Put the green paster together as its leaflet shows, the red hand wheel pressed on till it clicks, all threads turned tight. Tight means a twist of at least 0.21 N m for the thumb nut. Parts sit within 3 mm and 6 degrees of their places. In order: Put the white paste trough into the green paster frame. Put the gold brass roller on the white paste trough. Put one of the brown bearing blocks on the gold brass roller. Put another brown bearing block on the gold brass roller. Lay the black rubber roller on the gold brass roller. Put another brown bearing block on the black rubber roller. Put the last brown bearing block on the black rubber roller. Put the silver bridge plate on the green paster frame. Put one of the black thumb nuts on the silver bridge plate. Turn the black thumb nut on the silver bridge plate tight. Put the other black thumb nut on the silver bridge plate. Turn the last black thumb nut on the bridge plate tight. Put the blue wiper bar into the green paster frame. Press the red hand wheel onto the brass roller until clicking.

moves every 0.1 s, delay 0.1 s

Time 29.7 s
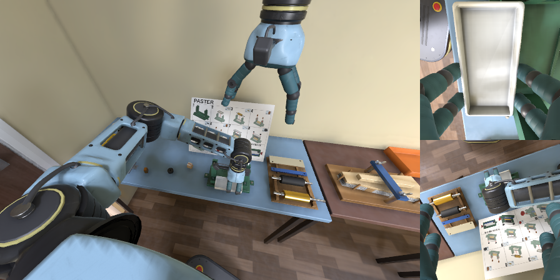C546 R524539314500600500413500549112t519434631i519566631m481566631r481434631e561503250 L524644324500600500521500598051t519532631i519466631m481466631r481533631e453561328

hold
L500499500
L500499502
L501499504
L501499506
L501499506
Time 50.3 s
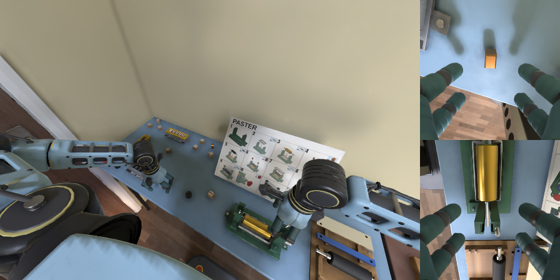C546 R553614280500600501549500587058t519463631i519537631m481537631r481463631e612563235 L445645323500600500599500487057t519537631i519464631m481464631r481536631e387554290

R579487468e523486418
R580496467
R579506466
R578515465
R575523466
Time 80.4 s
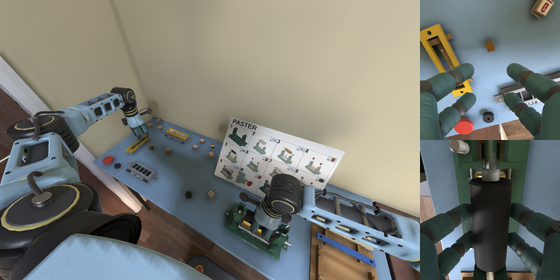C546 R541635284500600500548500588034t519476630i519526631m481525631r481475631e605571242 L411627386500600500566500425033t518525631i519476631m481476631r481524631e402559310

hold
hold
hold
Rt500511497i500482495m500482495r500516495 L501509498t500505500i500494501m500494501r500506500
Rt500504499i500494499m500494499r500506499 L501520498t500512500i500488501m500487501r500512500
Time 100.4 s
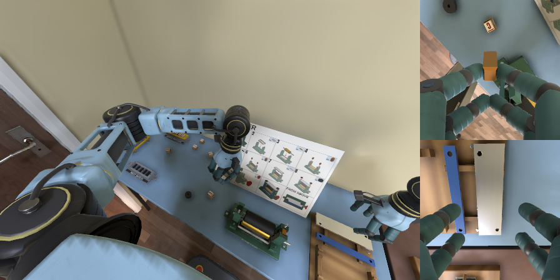C546 R622628282500600500549500587058t519463631i519537631m481537631r481463631e619561206 L509610313488598486592516536009t518512630i519488631m481494628r481506628e440563328

L534498443479562489500
L528504453482551490500
L519513467487535492500
L510517481492520495500
L504513491
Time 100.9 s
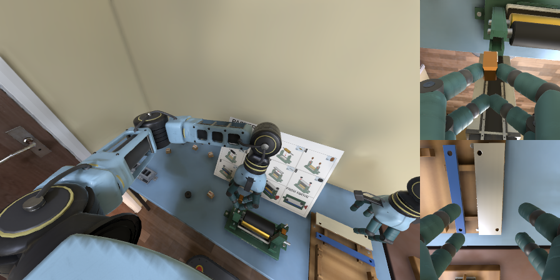C546 R622628282500600500549500587058t519463631i519537631m481537631r481463631e619561206 L522611292483594472589503455009t518512630i519488631m481494628r481506628e457568327

hold
hold
L499500499500500499500
hold
hold
L498506500
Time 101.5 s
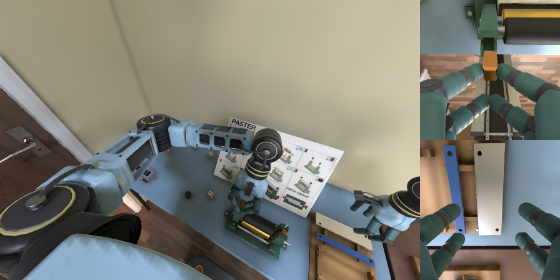C546 R622628282500600500549500587058t519463631i519537631m481537631r481463631e619561206 L523614290483594470587500451009t518512630i519488631m481494628r481506628e459570326

L497513501500499500500
L497517501
L498517500
L498516499
L499515499
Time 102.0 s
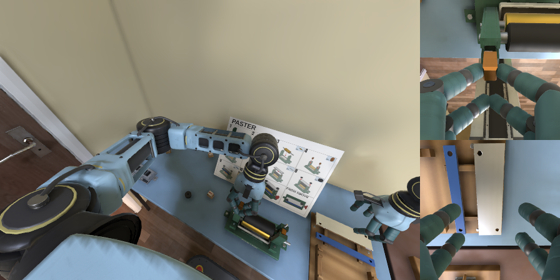C546 R622628282500600500549500587058t519463631i519537631m481537631r481463631e619561206 L523619290483594470588500452009t518512630i519488631m481494628r481506628e458572326

L499514500
L499513500
L498509500
hold
hold
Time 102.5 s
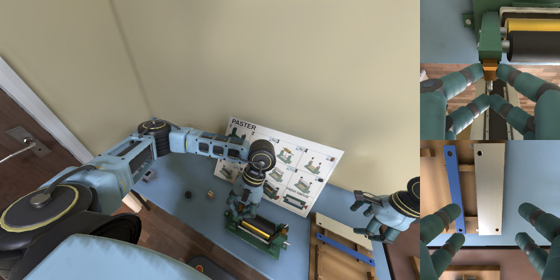C546 R622628282500600500549500587058t519463631i519537631m481537631r481463631e619561206 L523624290483594470588500452009t518512630i519488631m481494628r481506628e458574325

hold
hold
R499509499t500488501i500512500m500512500r500488500 Lt500494498i500510496m500505498r500495498
R498521499t500484501i500516500m500516500r500484500 Lt500501500i500501500m500499500r500500501
R498536499 L499499500t500502500i500498500m500498500r500502500
R498544500 L499496500t500504500i500496500m500496500r500504500
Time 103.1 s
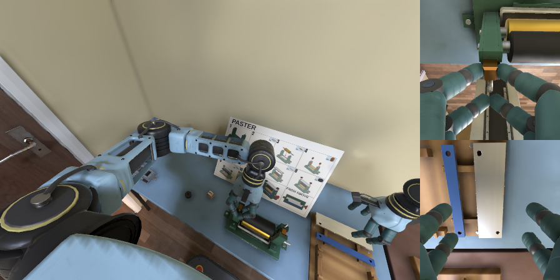C546 R622632282500600500549500587081t519451632i519548632m481548632r481452631e619562206 L523624290483594470588500452011t518514631i519487631m481493628r481507628e458574325

R498542500 L496485501501499500500t500510500i500489500m500489501r500512501
R498533500 L490473503501497500500t500510500m500487502r500514502
R498520499 L470469511503492501500t500507500m500488502r500512502
R498510499 L449471520505486503500i500497500m500492502r500508502
L431478527506480504500m500495501r500505501
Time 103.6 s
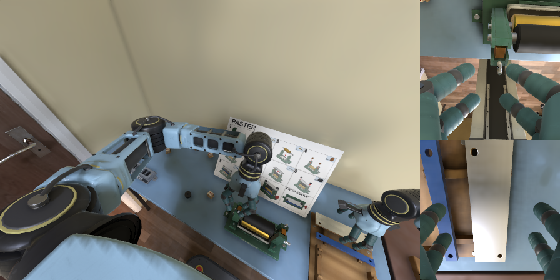C546 R621646282500600500549500587090t519447632i519553631m481553631r481447631e618567209 L518617293484595471590501456032t518524631i519476631m481480630r481520630e454572327

L422484531507477505500m500497501
L418488533507476505500
L417490533508476505500
L416492533508475505500
L416494533507475505500
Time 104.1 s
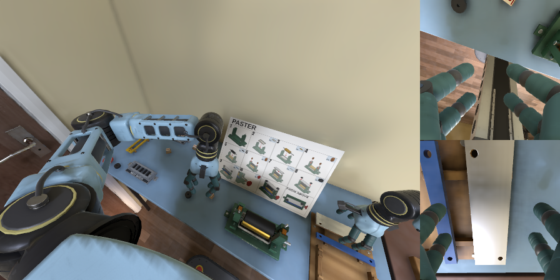C546 R622646282500600500549500587090t519447632i519553631m481553631r481447631e618567209 L489611306488597476599508487033t518524631i519476631m481476631r481524631e422564323

L416497533507474505500
L416500534507473505500
L417503535508472504500
L417506535508472504500
L417510536508471503500e468481443
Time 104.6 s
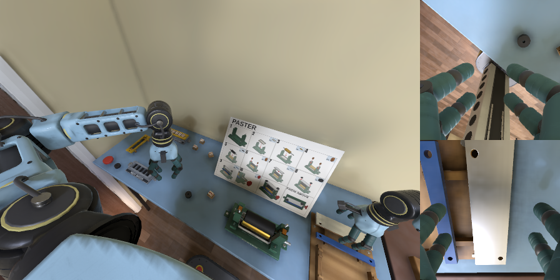C546 R622646282500600500549500587090t519447632i519553631m481553631r481447631e618567209 L457611320492598482596512524033t518524631i519476631m481476631r481524631e393554302

L417513536508471503500e477483449
Re501497502 L418517536508470502500e483488458
L419520536508470502500e490491469
L420522536508470502500
L420523536508469501500
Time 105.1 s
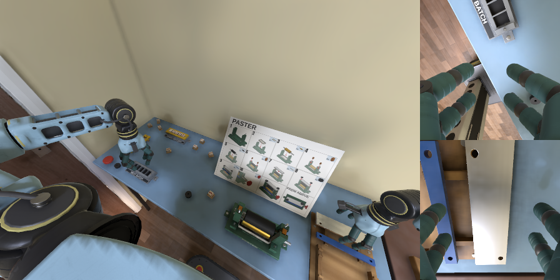C546 R622646282500600500549500587090t519447632i519553631m481553631r481447631e619567209 L426617336496599489578510561033t518524631i519476631m481476631r481524631e383547283

L419524536507469501500
L420524536507469500500
L423523534507470500500
L429522531507473500500
L443517525506478501500
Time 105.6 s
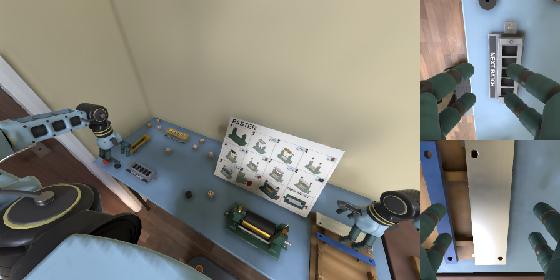C546 R622646282500600500549500587090t519447632i519553631m481553631r481447631e619566209 L396626351501600496547503588033t518524631i519476631m481476631r481524631e383546281

L458512518504484501500
L475507510
L487503504502495501500
hold
hold
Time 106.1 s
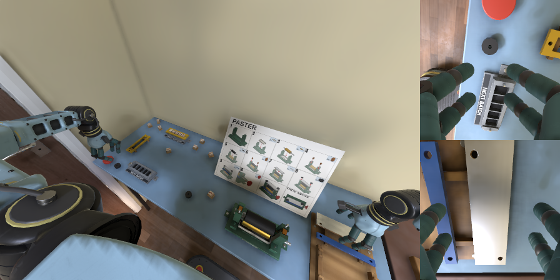C546 R622646282500600500549500587090t519447632i519553631m481553631r481447631e619566209 L383630357501600500530500595033t518524631i519476631m481476631r481524631e384548285

hold
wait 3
L501499499
L502499498
hold
hold
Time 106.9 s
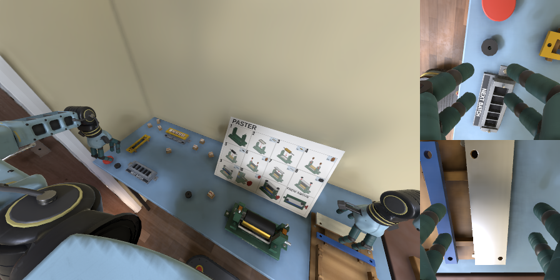C546 R622646282500600500549500587090t519447632i519553631m481553631r481447631e619566209 L383630357500600501530499595033t518524631i519476631m481476631r481524631e384548285

L500499499
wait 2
R500504499t500510500i500489500m500489500r500512500
R501509498
R501514498t500510500i500489500m500489500r500511500
R501516498t500510500i500489500m500489500r500511500
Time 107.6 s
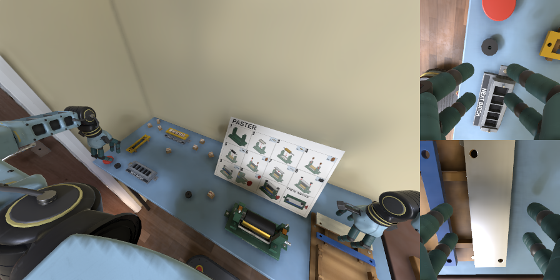C546 R622647282500600500549500587076t519454632i519546631m481546631r481455631e619567210 L383630357500600501530499595033t518524631i519476631m481476631r481524631e384548285

R500514499t500511500i500489500m500489500r500512500
R500510499t500511500i500489500m500489500r500512500
Rt500511500i500489500m500489500r500511500
Rt500505499i500492499m500492499r500507499
Rt500509497i500484496m500484496r500515496
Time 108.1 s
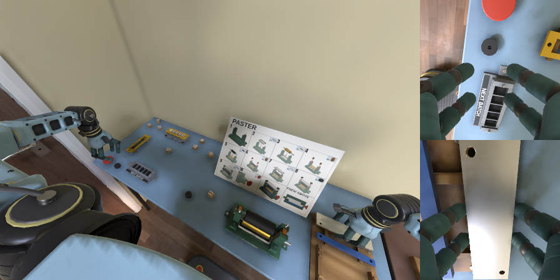C546 R622652282500600500549500587045t519470632i519531632m481531632r481470632e618569211 L383630357500600501530499595033t518524631i519476631m481476631r481524631e384548285

Rt500515495i500476492m500476492r500524492
Rt500516495i500475492m500475492r500525492
Rt500515496
R499493499
R498481499
R491467499
R480456498
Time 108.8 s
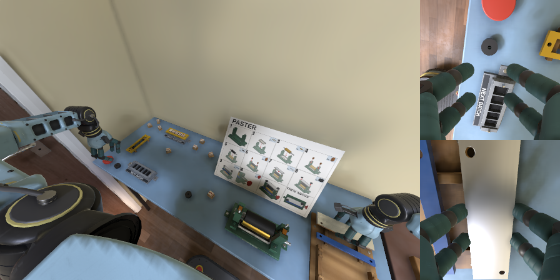C546 R622649282500600500549500587042t519471630i519529631m481529631r481471631e618568210 L383630357500600501530499595033t518524631i519476631m481476631r481524631e384548285

R465451497
R450450497
R440450497
R434451496500500501500e501488507
R431451496e501486512
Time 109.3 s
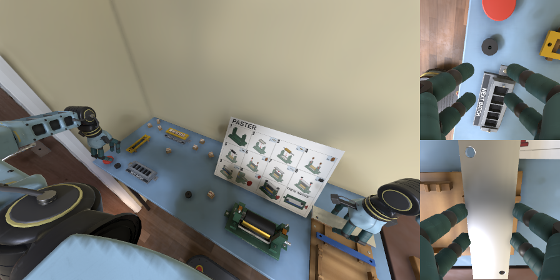C546 R605630281501600500549499587042t519471630i519529631m481529631r481471631e620563207 L383630357500600501530499595033t518524631i519476631m481476631r481524631e384548285

R431452495 Le499505500
R431452495
R431452495
R430453496
R429456496
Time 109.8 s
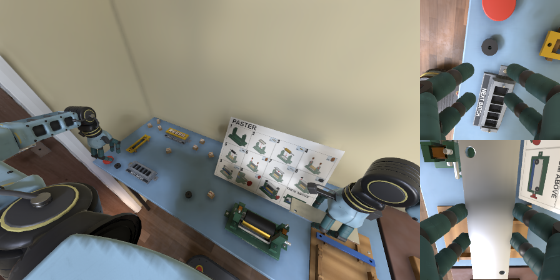C546 R581614281500600501549499587042t519471630i519529631m481529631r481471631e619558214 L383630357500600501530499595033t518524631i519476631m481476631r481524631e384549285

R428470499
R427492503
R432515507e473506556
R441532509
R456538508
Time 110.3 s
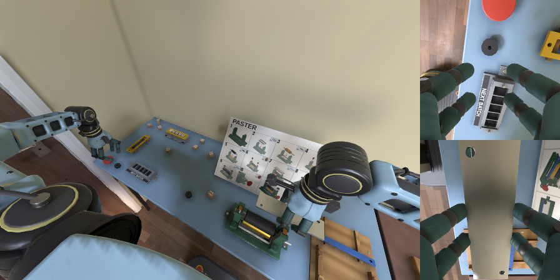C546 R551606282500600500549500587042t519471630i519529631m481529631r481471631e613556235 L383630357500600501530499595033t518524631i519476631m481476631r481524631e384549285

R472537505
R485529501
R494518500
R498508499
hold
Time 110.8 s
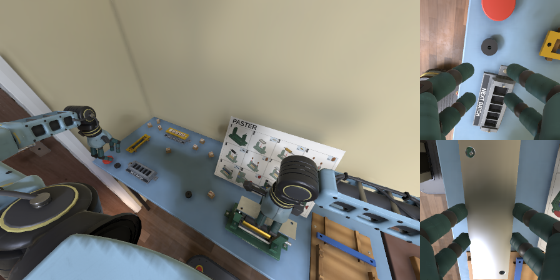C546 R541618285500600500549500587042t519471630i519529631m481529631r481471631e607562244 L383630357500600501530499595033t518524631i519476631m481476631r481524631e384549284

hold
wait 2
R500502498
R500504499
R500506499
R500506499
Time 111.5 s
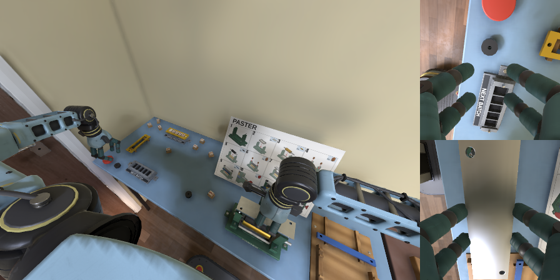C546 R541619285500600500549500587042t519471630i519529631m481529631r481471631e606563244 L383630357500600501530499595033t518524631i519476631m481476631r481524631e384549284

R501507499
R501507499
R501507499
R500507499
R500506499
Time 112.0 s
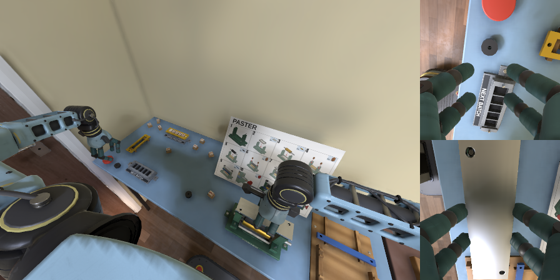C546 R541622285500600500549500587042t519471630i519529631m481529631r481471631e606564244 L383630357500600501530499595033t518524631i519476631m481476631r481524631e384549284

R500507498
R500507498
R501507498
R501506499
R501505499
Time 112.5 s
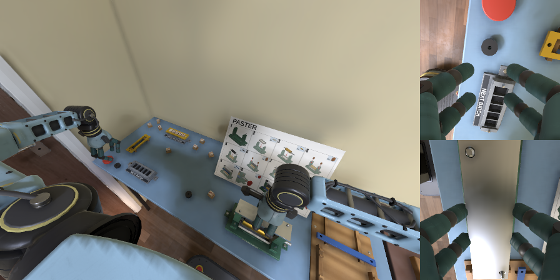C546 R541625285500600500549500587042t519471630i519529631m481529631r481471631e606566244 L383630357500600501530499595033t518524631i519476631m481476631r481524631e384549284

hold
hold
hold
R501499499
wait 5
Rt500507499i500488497m500487497r500513497 L500508498t500512500i500487500m500487500r500513500
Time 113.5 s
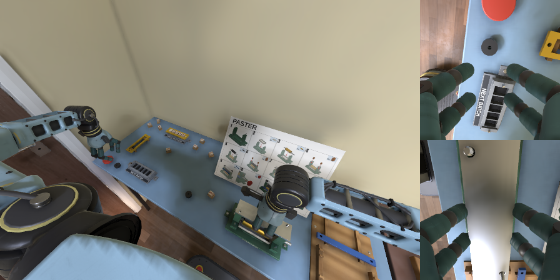C546 R541626285500600500549500587042t519471630i519529631m481529631r481471631e606566244 L383630357500600501530499595033t518524631i519476631m481476631r481524631e384549284

R500499499t500499500i500499500m500499500r500499500 L500518498t500519500i500480500m500480500r500520500
Rt500498500i500502500m500502500r500498500 L500531498t500517500
R500497499t500496500i500504500m500504500r500496500 L501539499
R500487498t500490500i500510500m500510500r500490500 L501537498
R503474498500497500500t500489500i500511500m500511500r500489500 L501529498
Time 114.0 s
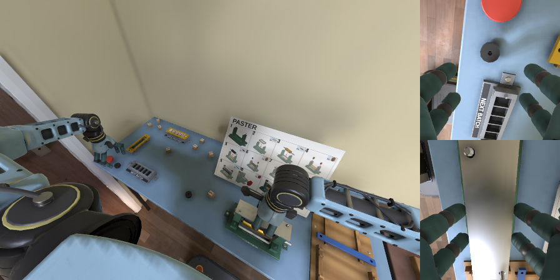C546 R541625285500600500549500587049t519467631i519532631m481532631r481468631e606566244 L383640357501600500530500595070t518543631i519457631m481458631r481543631e385551287

R515462495501486501500t500493500i500508500m500508500r500492500 L500517498500500501500
R529456492501473501500i500503500 L500508498
R545456488502457502500m500501500r500499500
R557461485503446502500
R563467484504439502500
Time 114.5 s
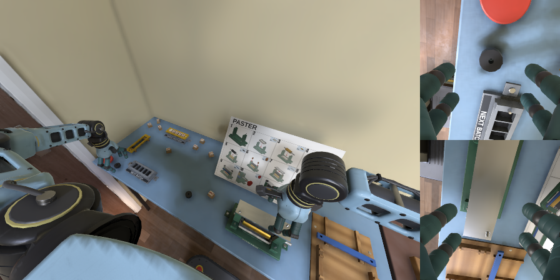C546 R550610283498600502520499598066t519459631i519541631m481541631r481459631e611560237 L383646357500600500530500595071t518543631i519456631m481457631r481543631e387552290

R565473485505436502500
R563481487506434501500
R561490489506434501500e511493445
R558500491507434500500
R556508494508435500500
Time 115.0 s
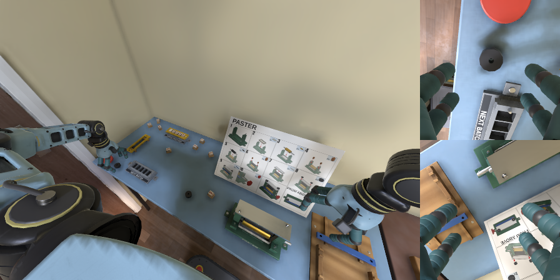C546 R575602278492600505437491577066t519459631i519541631m481541631r481459631e620555213 L383646357500600500530500595071t518544631i519456631m481457631r481543631e387552291

R554516496509435500500
R552522497510435499500
R551527498511435499500
R550530499512435498500
R550531499513436498500
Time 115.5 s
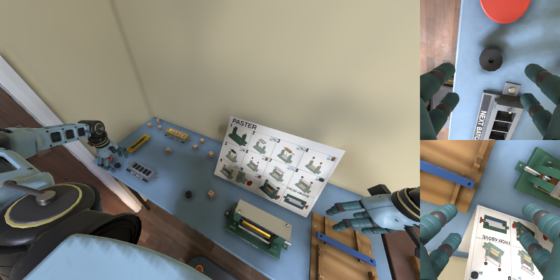C546 R595609277485599508401485498066t519459631i519541631m481541631r481459631e620557199 L383646357500600500530500595071t518544631i519456631m481457631r481543631e387552291

R549531499514437497500
R546529499514441497500e499503493
R542526499513446497500
R533520499511458497500
R523515500508470498500
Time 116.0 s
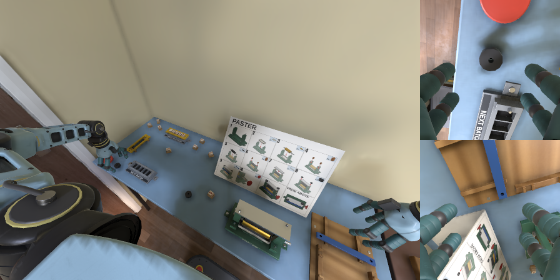C546 R612619277480597511430493429066t519459631i519541631m481541631r481459631e620559195 L383646357500600500530500595071t518544631i519456631m481457631r481543631e387553291

R513509499505483498500
hold
R502501499
hold
hold
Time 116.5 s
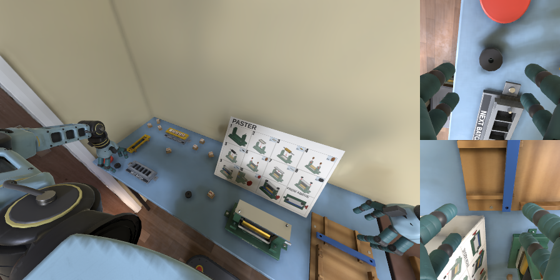C546 R618623277479597512451500413066t519459631i519541631m481541631r481459631e620560195 L383646357500600500530500595071t518544631i519456631m481457631r481543631e387553291

hold
L500506500t500487500i500512500m500512500r500488500
L500512500
L500518500t500488500i500511500m500512500r500488500
L499520499t500488500i500512500m500512500r500488500
L500517499t500488500i500512500m500512500r500488500
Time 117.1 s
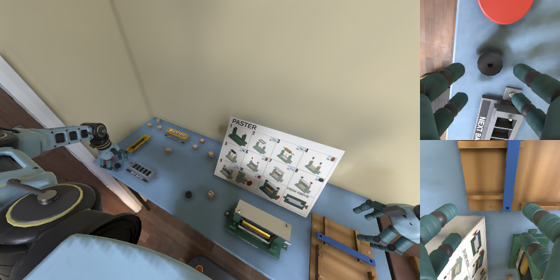C546 R618623277479597512451500413066t519459631i519541631m481541631r481459631e619560195 L383650357500600500530500595047t518530631i519467631m481468631r481532631e387554293

L500512499t500488500i500512500m500512500r500488500
Lt500495500m500507500r500490500
Lt500496500i500506500m500505500r500495500
Lt500499500i500503499m500502500r500499500
Lt500493498i500510497m500508498r500493498
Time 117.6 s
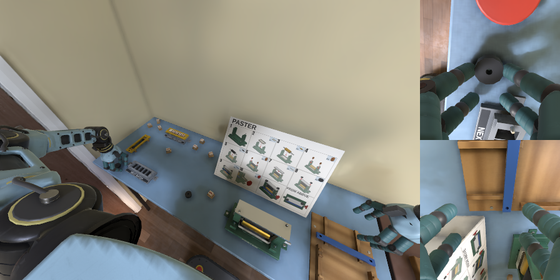C546 R618623277479597512451500413066t519459631i519541631m481541631r481459631e619560195 L383654357500600500530500595025t518520631i519478632m481481631r481519631e389555295

Lt500488496i500517494m500515495r500486495
Lt500486494i500521492m500518492r500483492
L501493498500500499500t500487495m500513494r500488494
L502480497t500486495i500522491m500508496r500492496
L513468494500498499500r500494498
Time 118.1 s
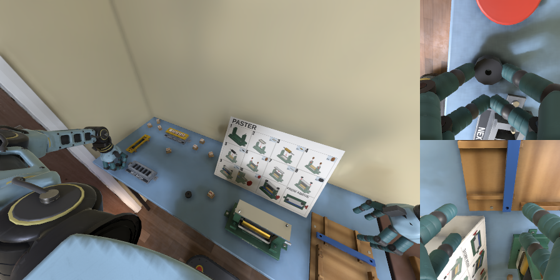C546 R618623277479597512451500413066t519459631i519541631m481541631r481459631e619560195 L383654357500600500530500595023t518518630i519479631m481494626r481506626e389555295

L530463488500495500500
L549465482500492500500e489488475
L564470476500489500500e491490477
L573474473500487499500e494494483
L578477472500487499500
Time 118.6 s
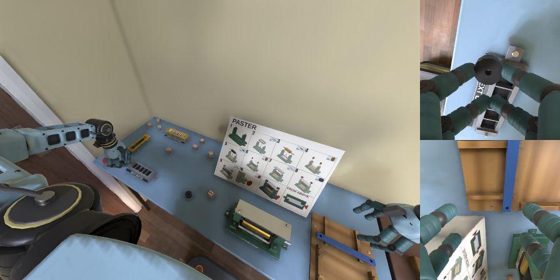C546 R618623277479597512451500413066t519459631i519541631m481541631r481459631e620560195 L398641352500600500521500598023t518517630i519479631m481494626r481506627e385550286

L580478471499487499500
L581479470499487499500
L581479470499486499500
L581479470499486499500
L581479470499486499500
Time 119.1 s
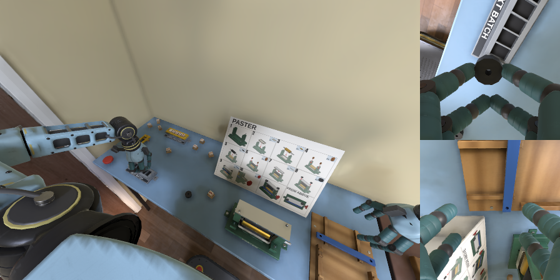C546 R618623277479597512451500413066t519459631i519541631m481541631r481459631e619560195 L429632340500600500503500600023t518517630i519479631m481494626r481506627e384548284

L581479470500486499500
L581479470500487499500
L581479470500487499500
L581479470499487500500
L581479470499486500500e547521558
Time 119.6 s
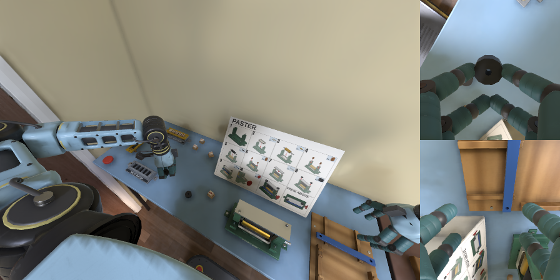C546 R618623277479597512451500413066t519459631i519541631m481541631r481459631e619560195 L461624328500600500484500599023t518517630i519479631m481494626r481506627e390553297

L580479470499487499500e557517557
L579479468500488499500
L578480465500491499500
L576482461500493500500
L574484457500497499500
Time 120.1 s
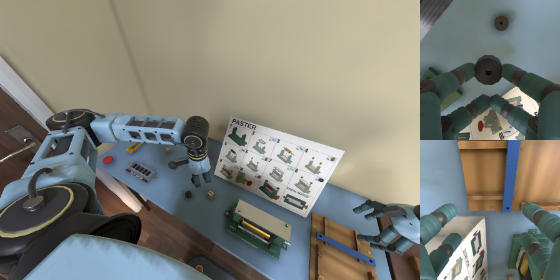C546 R618623277479597512451500413066t519459631i519541631m481541631r481459631e619560195 L493616316500600500469500595023t518517630i519479631m481494626r481506627e413561319

L572486453500501499500e589505524
L569489450500504499500e588502515
L564492450500505499500
L552500457500505499500
L535511470
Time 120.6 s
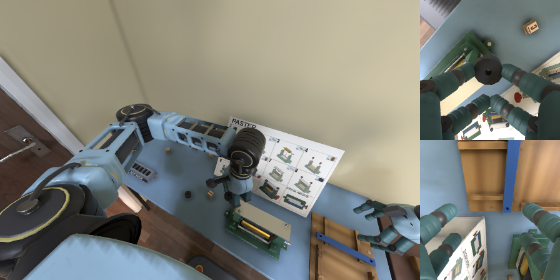C546 R617623277479597512451500413066t519459631i519541631m481541631r481459631e619560195 L520611297500600501470499595023t518517630i519479631m481494626r481506627e448563329

L519515483
L507513493499501499500
hold
L500502499
hold
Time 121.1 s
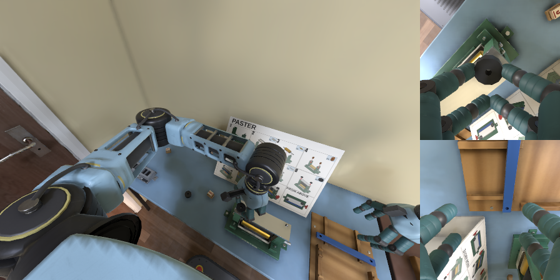C546 R617623277479597512451500413066t519459631i519541631m481541631r481459631e619560195 L527615291500600500473500596023t518517630i519479631m481494626r481506627e460565327

hold
L499500500
L498502500
L498505501
L499506501
L499507501
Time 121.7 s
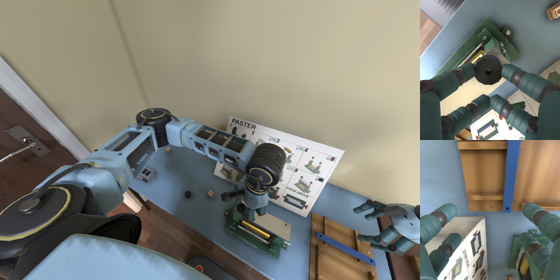C546 R617623277479597512451500413066t519459631i519541631m481541631r481459631e619560195 L527616291500600500473500596023t518517630i519479631m481494626r481506627e460566327

L499507501
L499507500
L498507500
L498507500
L498508500
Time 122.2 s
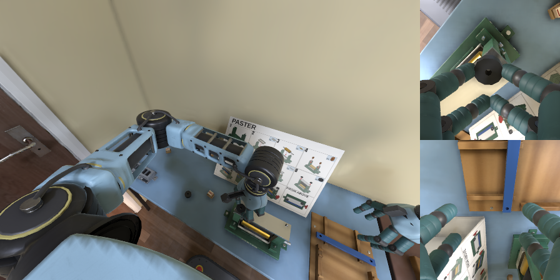C546 R617623277479597512451500413066t519459631i519541631m481541631r481459631e619560195 L527619292500600500473500596022t518517630i519479631m481494626r481506627e459567327

L499499500
hold
hold
hold
hold
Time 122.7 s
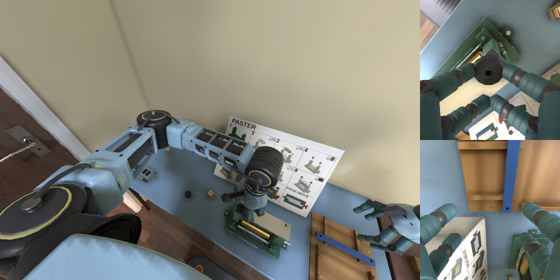C546 R617623277479597512451500413066t519459631i519541631m481541631r481459631e619560195 L527619292500600500473500596022t518517630i519479631m481494626r481506627e459567327

hold
L498493499
L497487499
L497487499
hold
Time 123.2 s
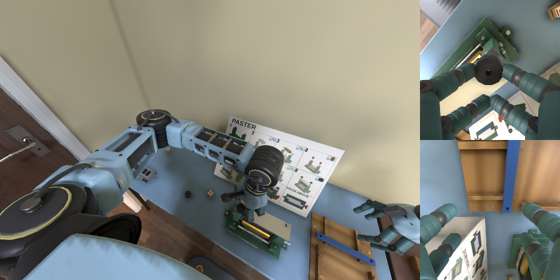C546 R617623277479597512451500413066t519459631i519541631m481541631r481459631e619560195 L527617292500600500473500596022t518518630i519479631m481494626r481506627e459566327

hold
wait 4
L498500500
hold
L498500501
hold
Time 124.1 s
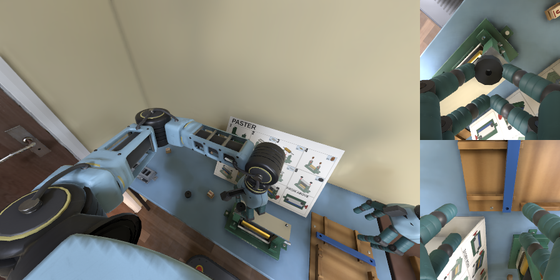C546 R617623277479597512451500413066t519459631i519541631m481541631r481459631e619560195 L527615292500600500473500596022t518518630i519479631m481494626r481506627e459565328

hold
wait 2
L499502499
L499504499
L499506499
L500507499
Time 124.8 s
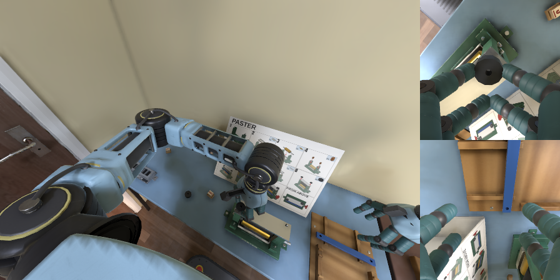C546 R617623277479597512451500413066t519459631i519541631m481541631r481459631e619560195 L527616292500600500473500596022t518518630i519479631m481494626r481506627e459566328

L500507499
L499508499
L499508499
L498508500
L499500500
